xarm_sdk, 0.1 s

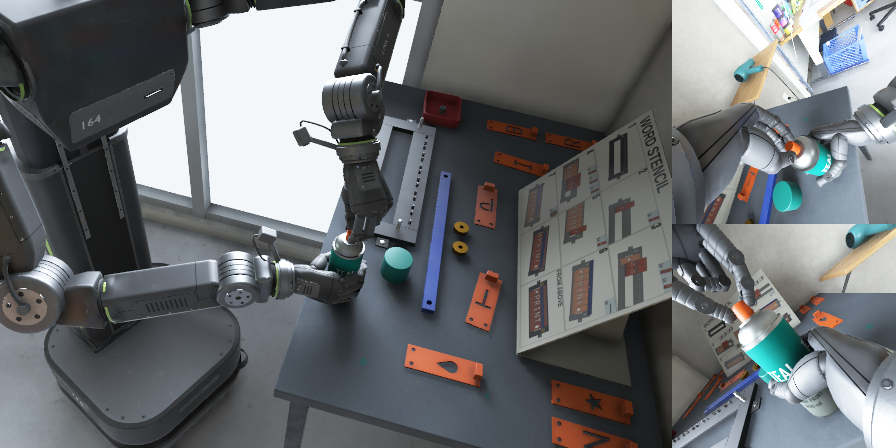R 520 130 62, 4 99 -15, 100 -4 0, 20, tips 14 22 103, 18 57 104, 4 53 105, -10 59 101, -23 68 91. L 522 109 155, 1 0 -100, -88 48 -1, 7, tips 12 -29 104, 21 -51 105, 5 -45 105, -9 -36 47, -18 -35 43. Base. Camera 797 -401 776, -36 59 -73, 77 62 12
right.set_servo_cartesian([520.1, 130.5, 61.5, 179.2, -81.2, 88.6])
right.set_gripper_position(213)
right.move_thumb(13.5, 22.3, 102.6)
right.move_index(17.9, 57.2, 103.8)
right.move_middle(3.9, 53.0, 104.6)
right.move_ring(-9.8, 59.1, 100.9)
right.move_little(-22.9, 68.4, 90.7)
left.set_servo_cartesian([521.5, 109.2, 155.0, -179.7, 0.1, -118.9])
left.set_gripper_position(71)
left.move_thumb(11.9, -28.7, 103.6)
left.move_index(20.8, -51.0, 105.3)
left.move_middle(4.9, -45.1, 104.9)
left.move_ring(-8.8, -36.4, 46.9)
left.move_little(-18.3, -35.0, 42.7)
base.move(0.0, 0.0, 0.0)

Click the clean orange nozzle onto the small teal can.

right.set_servo_cartesian([519.9, 130.2, 59.9, 179.7, -81.1, 88.2])
right.set_gripper_position(56)
right.move_thumb(13.9, 49.2, 93.5)
right.move_index(17.5, 41.9, 99.7)
right.move_middle(3.9, 51.0, 103.9)
right.move_ring(-9.9, 53.9, 99.9)
right.move_little(-23.0, 65.3, 91.4)
left.set_servo_cartesian([521.9, 109.4, 153.6, -179.7, 0.1, -118.9])
left.set_gripper_position(95)
left.move_thumb(11.9, -28.4, 103.5)
left.move_index(20.8, -53.0, 105.3)
left.move_middle(4.9, -47.1, 104.9)
left.move_ring(-9.1, -35.8, 46.5)
left.move_little(-17.7, -34.2, 43.3)
base.move(0.0, 0.1, 0.0)
